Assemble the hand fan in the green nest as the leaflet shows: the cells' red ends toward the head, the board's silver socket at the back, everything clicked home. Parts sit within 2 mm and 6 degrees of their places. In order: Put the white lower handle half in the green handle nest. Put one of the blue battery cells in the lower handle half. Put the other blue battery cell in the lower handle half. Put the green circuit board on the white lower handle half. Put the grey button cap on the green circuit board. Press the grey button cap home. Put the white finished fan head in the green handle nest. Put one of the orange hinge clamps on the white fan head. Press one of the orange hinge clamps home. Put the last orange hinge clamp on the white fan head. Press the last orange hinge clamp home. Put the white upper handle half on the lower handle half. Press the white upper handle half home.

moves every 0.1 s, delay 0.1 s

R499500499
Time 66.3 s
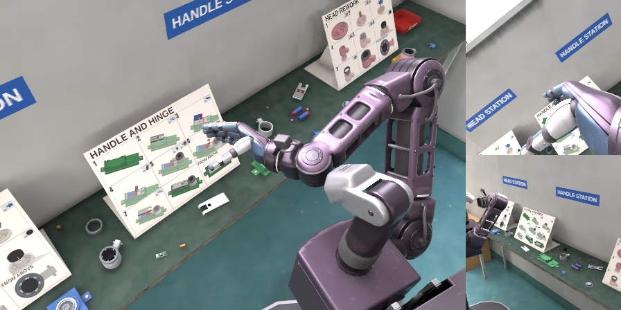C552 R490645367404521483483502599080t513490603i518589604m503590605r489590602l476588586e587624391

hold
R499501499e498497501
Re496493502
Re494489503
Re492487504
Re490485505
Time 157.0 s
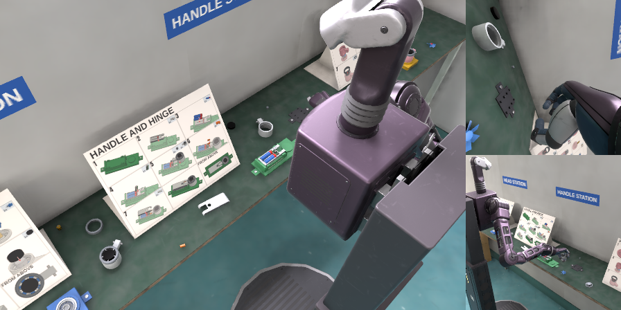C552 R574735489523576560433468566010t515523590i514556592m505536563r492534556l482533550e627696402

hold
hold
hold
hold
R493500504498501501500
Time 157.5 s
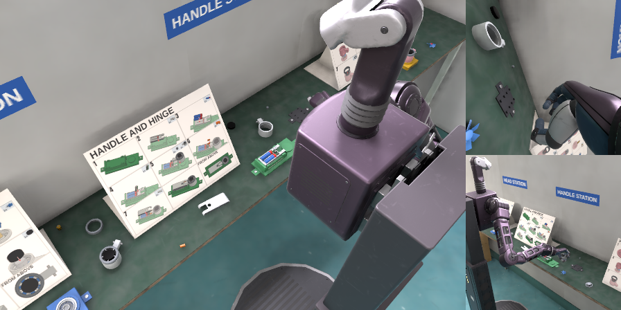C552 R574736490523576560433468566010t515523590i514556592m505536563r492534556l482533550e627696402

R486501509495503503500
R476501516490504504500
R468502521487506506500
R462502526485507507500
R458503528483508508500
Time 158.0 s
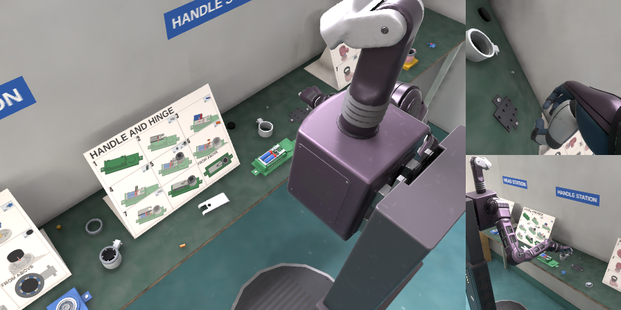C552 R563737497521586546441474576010t515523590i514556592m505536563r492534556l482533550e618698415

R457503529483508509500
R456503529483508509500
R457502529484507510500
R458503528484507510500
R463508525485507510500
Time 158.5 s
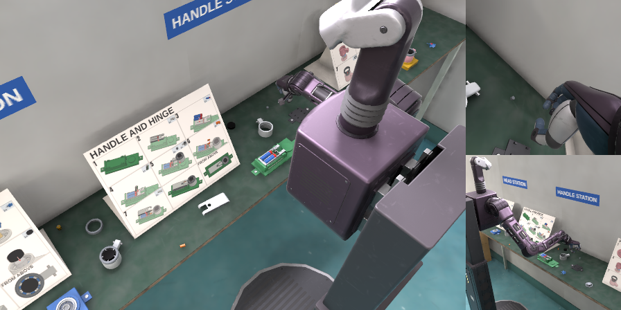C552 R542739510511598517454490588010t515523590i514556592m505536563r492534556l482533550e594698433

R469515520487507509500
R481524512491505507500
R491531505494504505500
R499529501496502503500
R501522499498502503500
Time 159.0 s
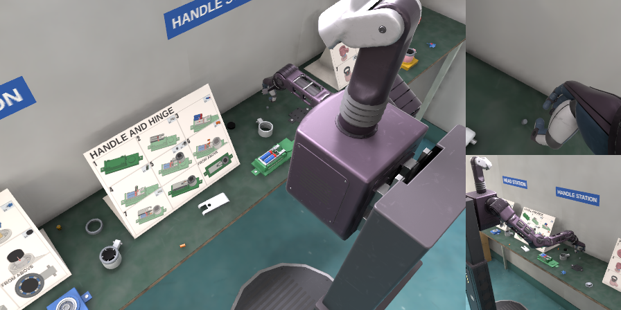C552 R533751516501600501462500592010t515523590i514556592m505536563r492534556l482533550e579695439

R501512499
hold
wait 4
R501499499
hold
hold
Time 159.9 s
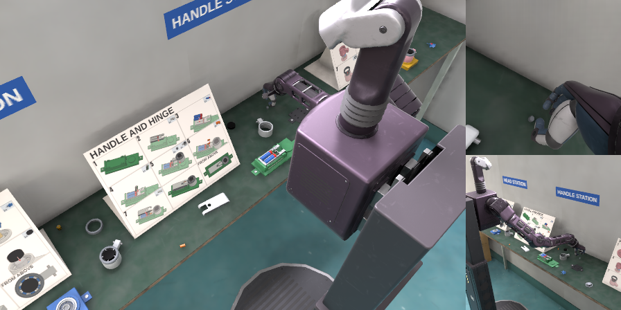C552 R533754516500600500463500593010t515523590i514556592m505536563r492534556l482533550e578695439

hold
R499505498
R499511498
R499516498
R499516499
R499515499
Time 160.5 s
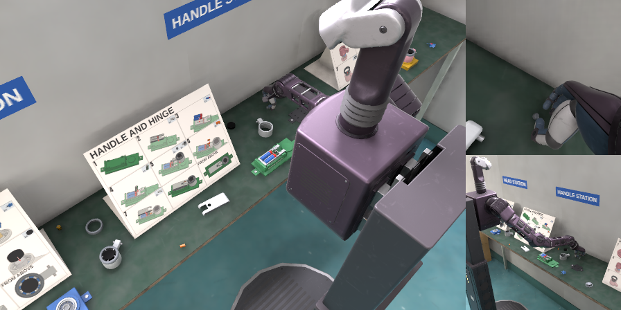C552 R533759516500600500463500593010t515523590i514556592m505536563r492534556l482533550e575695439

R499512498
R500507498500500499500
R500502499
hold
hold
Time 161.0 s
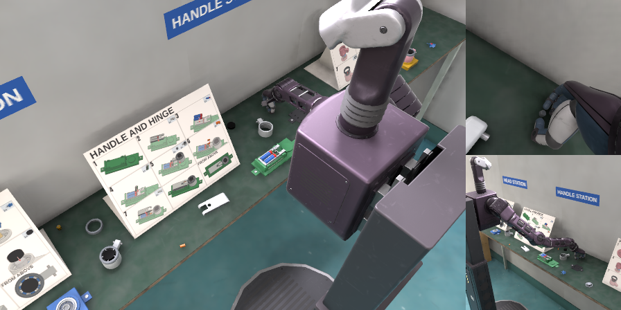C552 R533763516500600500463500593010t515523590i514555591m505536563r492534556l482533550e573694440

Rt500505500i501496500
hold
Ri501496500
Ri500496501
Ri500496501
Rt500501500i500496501
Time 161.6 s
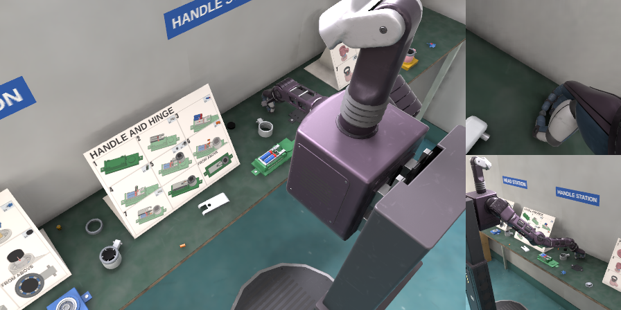C552 R533763515500600500463500593002t515528590i515550591m505536563r492534556l482533550e573694440

Rt500496500i500495500
Rt500500499i500499499r500500499
Rt500503498i500498498m500500498r500500498l500500498
Ri500500499m500500497r500500497l501500498
R500499499i500499500
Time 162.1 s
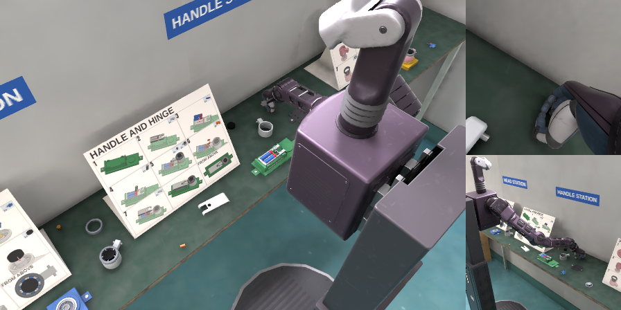C552 R533763515501600500463500593001t514528590i516547590m505536562r492534555l482533549e573694440

R500494499m500500497r500500497l501500498
R500488499500499500500i500498500m500500497l500500498
R500479499502498499500t500502500l500500498
R499472498504497497500r500501499l500501499
R499462497506496496500l500501499
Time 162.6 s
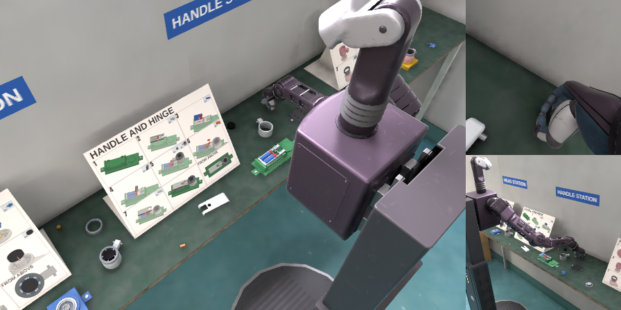C552 R533758515501600502461499592001t514528590i515548591m505536557r492533551l482533547e577695438

R499455494508495494500
R499456483511492493500
R500465469513490492500
R500477456513489492500t501503499i501497499
R501485449513488493500r500501499
